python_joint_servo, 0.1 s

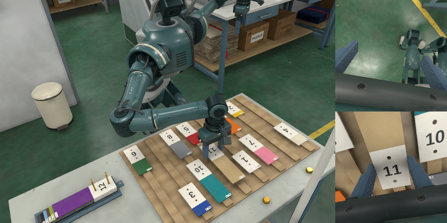R joints 69 74 -62 108 -94 99 -115, 410 -377 844, 0 0 -100, -53 -85 0, 55. L joints 171 83 -133 125 -61 115 -135, 274 359 1014, 0 1 -100, 1 -100 -1, 110. Torso joints 263. Base. Camera 609 -1002 1570, -40 66 -63, 88 48 -6
right.servo_j([1.197, 1.285, -1.087, 1.891, -1.634, 1.724, -2.010])
right.gripper.move(0.055)
left.servo_j([2.977, 1.456, -2.325, 2.187, -1.072, 2.012, -2.348])
left.gripper.move(0.110)
torso.move(0.263)
base.move(0.000, 0.000, 0.000)

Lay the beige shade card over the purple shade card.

right.servo_j([1.253, 1.323, -1.038, 1.899, -1.575, 1.811, -1.901])
right.gripper.move(0.045)
left.servo_j([2.978, 1.456, -2.325, 2.188, -1.071, 2.012, -2.347])
